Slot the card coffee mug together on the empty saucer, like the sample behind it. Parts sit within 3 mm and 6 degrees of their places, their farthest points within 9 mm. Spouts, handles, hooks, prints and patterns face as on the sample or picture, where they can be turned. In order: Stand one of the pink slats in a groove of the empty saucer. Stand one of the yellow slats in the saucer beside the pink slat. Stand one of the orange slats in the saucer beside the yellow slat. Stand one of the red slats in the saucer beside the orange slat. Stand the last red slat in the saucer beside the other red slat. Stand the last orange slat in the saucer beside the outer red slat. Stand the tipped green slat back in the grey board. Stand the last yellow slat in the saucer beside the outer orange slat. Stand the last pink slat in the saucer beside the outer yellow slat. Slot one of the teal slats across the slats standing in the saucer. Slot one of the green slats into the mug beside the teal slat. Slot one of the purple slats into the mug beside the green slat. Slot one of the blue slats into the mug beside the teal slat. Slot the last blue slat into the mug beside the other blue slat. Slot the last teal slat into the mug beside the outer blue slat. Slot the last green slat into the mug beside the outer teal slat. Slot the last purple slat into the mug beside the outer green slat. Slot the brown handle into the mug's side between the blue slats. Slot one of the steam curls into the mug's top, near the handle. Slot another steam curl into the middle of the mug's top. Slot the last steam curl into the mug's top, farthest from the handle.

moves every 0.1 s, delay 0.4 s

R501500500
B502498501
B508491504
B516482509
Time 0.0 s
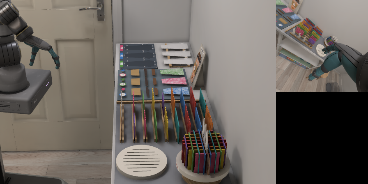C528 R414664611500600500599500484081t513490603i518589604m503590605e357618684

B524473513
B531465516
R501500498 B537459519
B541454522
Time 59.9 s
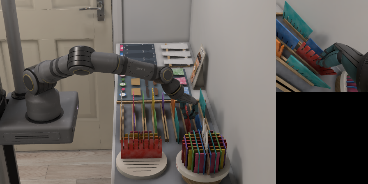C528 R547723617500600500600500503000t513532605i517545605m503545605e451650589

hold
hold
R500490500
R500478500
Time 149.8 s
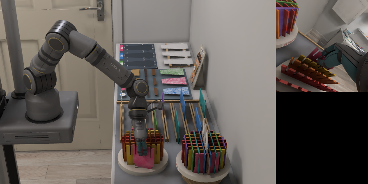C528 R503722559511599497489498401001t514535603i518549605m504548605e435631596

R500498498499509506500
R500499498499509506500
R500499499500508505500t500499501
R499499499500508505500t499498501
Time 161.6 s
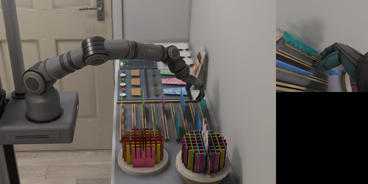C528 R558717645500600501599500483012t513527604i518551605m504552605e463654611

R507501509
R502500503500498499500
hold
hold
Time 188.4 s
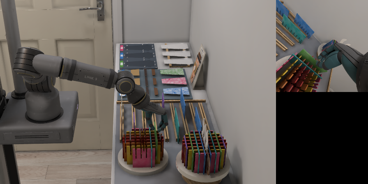C528 R514708574500600500600500503006t513530604i517548605m504548605e411643571

Rt500503501
Rt500503500
R500501501t500504500m500499500
R500505501t500501499i500498499
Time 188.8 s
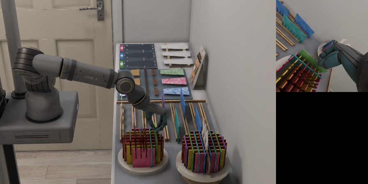C528 R514708574500600500600500503000t513533604i518543606m504543605e411643571

R500510500t500501499
R501514500
R501515500
R501517500
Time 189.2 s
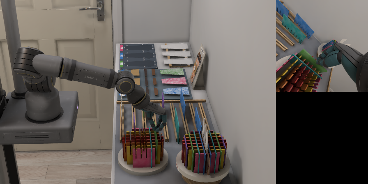C528 R514708574500600500600500503000t513534605i518543606m504542605e411643571

R500517500
R501517500
R500515500
R501511500
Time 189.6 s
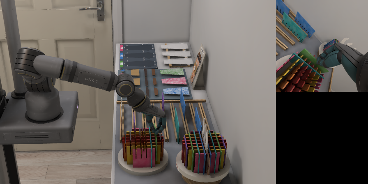C528 R514712574500600500600500503000t513533604i518542605m504540604e413643570

hold
R500504500
hold
hold
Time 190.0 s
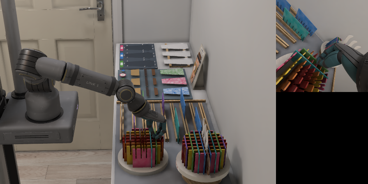C528 R514717574500600500600500503000t512533604i518542605m504541604e414644570

R501494502i500499500m500501501
R501484506t500498501i500503501m500505501e496497502
R504478523t500494500i500509501m500508500
R506478542t500494500i500509500m500510500
R509485559
R510491568i500503499
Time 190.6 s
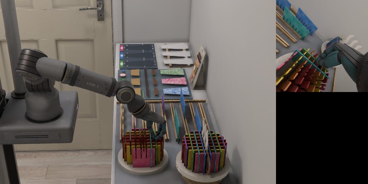C528 R514716574500600500600500503000t512533604i518543606m504541605e414644570

R510496571e523474535
R510500572e525478536
R510504572e527482538
R510508572e529485539
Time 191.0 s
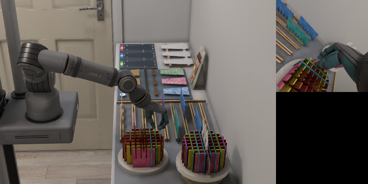C528 R516710587500600500600500503011t512528604i518551606m504551605e417636578

R510511572e531489539
R510512572e532494537
R510512572e533500534
R510513571e534505531
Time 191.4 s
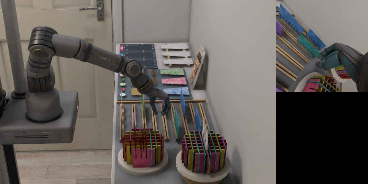C528 R519710609500600500600500503012t512527604i518552605m504552605e425630589

R510513570e534510527
R509512565e533512525
R507510554
R505507540
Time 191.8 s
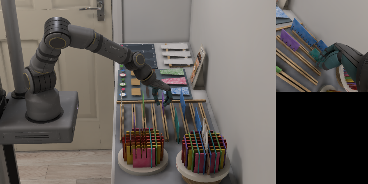C528 R522715635500600500600500503012t513527604i518552605m504552605e435629600

R503505524
hold
hold
hold
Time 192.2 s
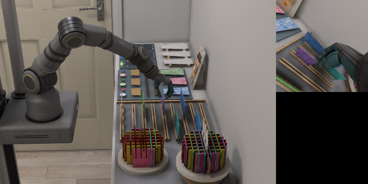C528 R524718652500600500600500503012t513527604i518552605m504552605e444633607

hold
hold
hold
R500499499
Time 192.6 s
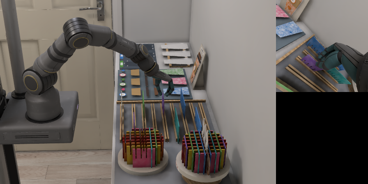C528 R525719656500600500600500503012t513527604i518552605m504552605e446633609

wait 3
R500507499
R500515499
R500521500
R500522500
R500516500
hold
hold
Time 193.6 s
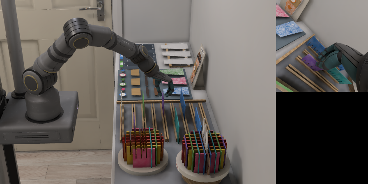C528 R525722656500600500600500503012t513527604i518552605m504552605e447634609

hold
hold
Rt501505500i500493499m500494500
Ri500492499m500492498
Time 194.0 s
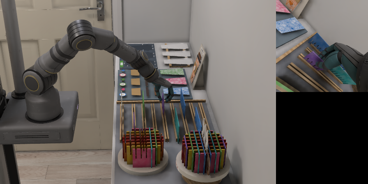C528 R525726656500600500600500503012t513527604i518552605m504552605e449636610

hold
Rm500496499
Rt500503500i500497500
Rt500505500i499497500m500498500
Rt499506499i499496499m500497499
